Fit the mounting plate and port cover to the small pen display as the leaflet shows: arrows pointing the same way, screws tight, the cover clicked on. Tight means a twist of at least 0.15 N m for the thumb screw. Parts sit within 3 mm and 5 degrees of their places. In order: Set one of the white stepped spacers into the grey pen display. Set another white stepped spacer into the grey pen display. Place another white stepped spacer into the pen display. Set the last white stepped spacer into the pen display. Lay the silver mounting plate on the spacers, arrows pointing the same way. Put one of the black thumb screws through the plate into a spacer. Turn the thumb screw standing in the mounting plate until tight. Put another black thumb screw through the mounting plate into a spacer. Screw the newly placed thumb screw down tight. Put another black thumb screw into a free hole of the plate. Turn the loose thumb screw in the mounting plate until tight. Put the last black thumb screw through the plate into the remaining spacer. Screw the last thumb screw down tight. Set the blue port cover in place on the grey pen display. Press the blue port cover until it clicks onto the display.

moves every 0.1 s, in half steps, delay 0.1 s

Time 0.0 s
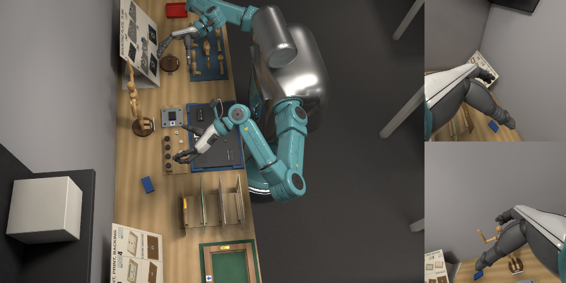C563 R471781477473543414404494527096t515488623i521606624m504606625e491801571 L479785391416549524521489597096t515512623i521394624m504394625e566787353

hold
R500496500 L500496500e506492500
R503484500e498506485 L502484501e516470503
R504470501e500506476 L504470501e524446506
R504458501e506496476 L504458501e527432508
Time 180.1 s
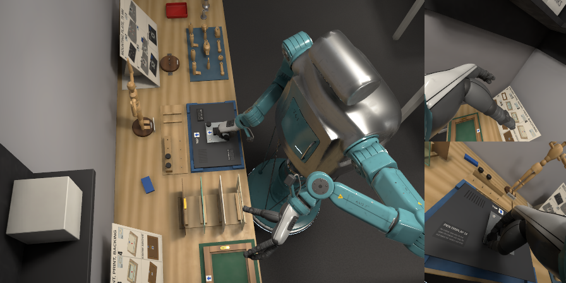C563 R525886448501600500402501517008t509530623i517562625m507545564e594838502 L527747307413549505500489599096t515512623i521394624m504394625e635728301

hold
R500500500500500500500
hold
Rt516531487i503474489
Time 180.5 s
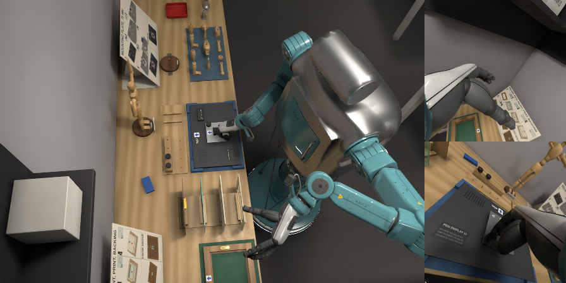C563 R525886448501600500401501517009t510530623i517562625m507546563e594838502 L528747307413549505500489599096t515512623i521394624m504394625e635728301

hold
Rt515527489i502477490
R500500497t505511497i497489496
R501500496500498500500t497499500i496500500
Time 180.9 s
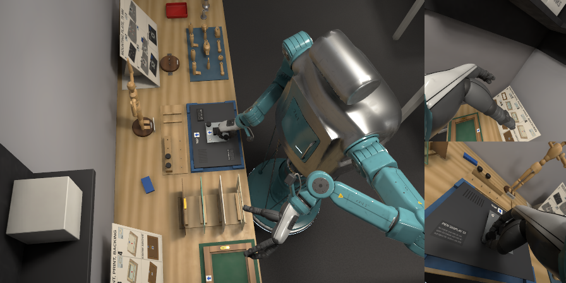C563 R525886448501600500402501517009t513530624i520563625m507546563e594837503 L528747307413549505500489599096t515512623i521394624m504394625e635728301

Rt498499500i498501500
R500498500t500498500i499501500
R502488501t501498500i500501500
R499476502t501495500i500503500m500500501
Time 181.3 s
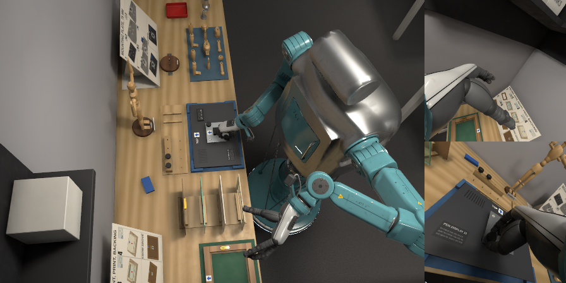C563 R525885448501600500401501516013t511528624i518566625m507546563e593837503 L528747307413549505500489599096t515512623i521394624m504394625e635728301

R483464495t502493500i498508499m500499505
R459456486500498500500t503494501i498508500m500499506
R432464477501494498500t503497500i498504500m500500506
R409478470500490500500t502499500m500500506
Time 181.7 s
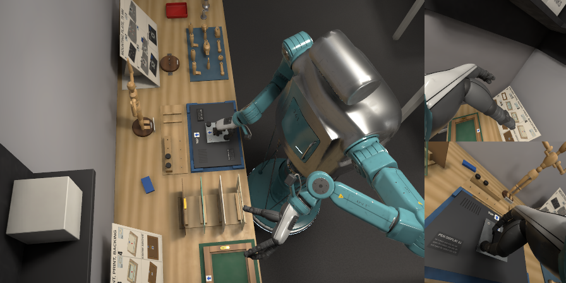C563 R517877446501600500401501515023t513521624i516573625m507545569e587839499 L528747307413549505500489599096t515512623i521394624m504394625e635728301

R396490467500488500500m500499505e408504465
R394496466500488500500t501500500e408498465
R393498467499488502500e413492463
R394500466499488502500m500500501e418488463
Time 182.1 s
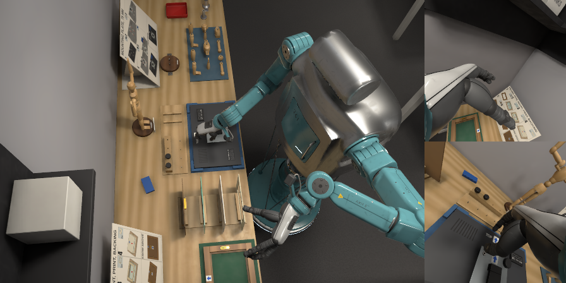C563 R495876439501600501400501506022t515521624i516573625m507544573e568839491 L528747307413549505500489599096t515512623i521394624m504394625e635728301

R394504466499488502500
R394508466499488502500
R396510467499488502500
R400510468499488502500
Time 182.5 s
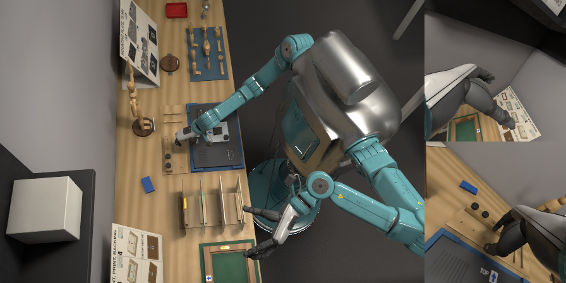C563 R473878432501600501400501498022t515521624i516573625m507544574e551834482 L528747307413549505500489599096t515512623i521394624m504394625e635728301

R420510472499490502500
R442508481499492502500
R470506489
hold
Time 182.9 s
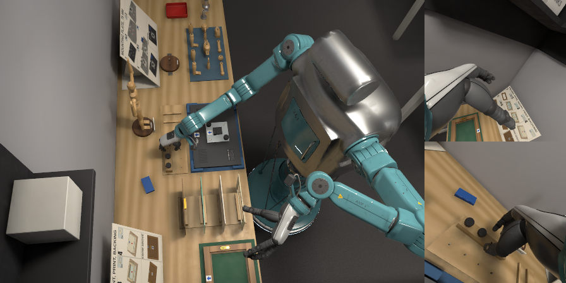C563 R460879428501600500400501492022t515521624i516573625m507544574e542829476 L528747307413549505500489599096t515512623i521394624m504394625e635728301

hold
hold
hold
R497508495e493494499
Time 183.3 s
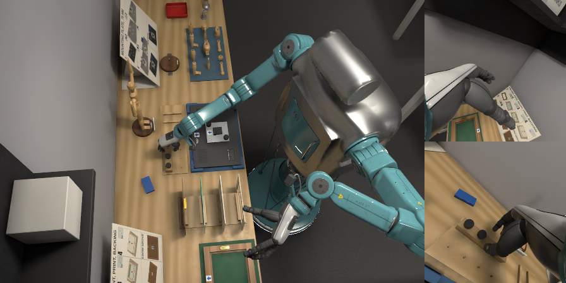C563 R460879428501600500400501492022t515521624i516573625m507544574e542829476 L528747307413549505500489599096t515512623i521394624m504394625e635728301

R493518486e487490494
R492528482e484488488
R493536483e488490484
R496530489
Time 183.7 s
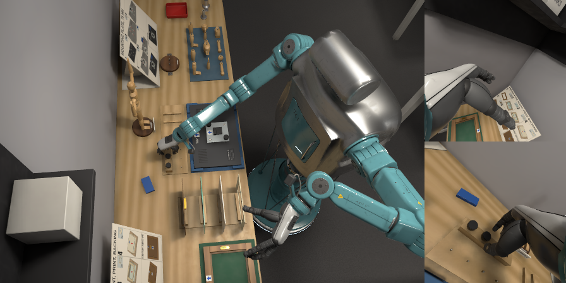C563 R459884425501600500400501492022t515521624i516573625m507544574e539827473 L528747307413549505500489599096t515512623i521394624m504394625e635728301

R500518494
R500508500
hold
hold
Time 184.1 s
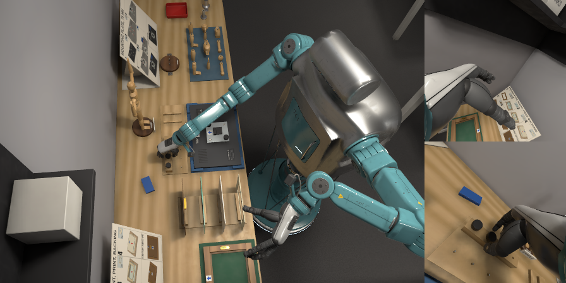C563 R459887424501600500400501492022t515521624i516573625m507544574e539827472 L528747307413549505500489599096t515512623i521394624m504394625e635728301

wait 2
Rt500504500i499496500
hold
Rt500504500i500495500
Rt500503500i500495500
Rt500503500i500495500
